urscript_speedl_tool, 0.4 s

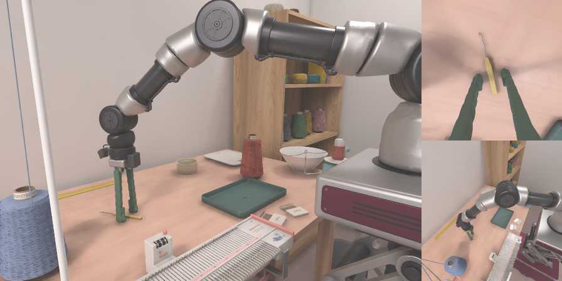R -235 344 684, 1 100 0, 31 0 95, 40. Camera 361, 0 21 98, 100 1 0

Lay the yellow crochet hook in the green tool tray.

speedl(in_tool([0.000, 0.000, 0.005, 0.00, 0.00, 0.00]), a=5)
rq_move(233)
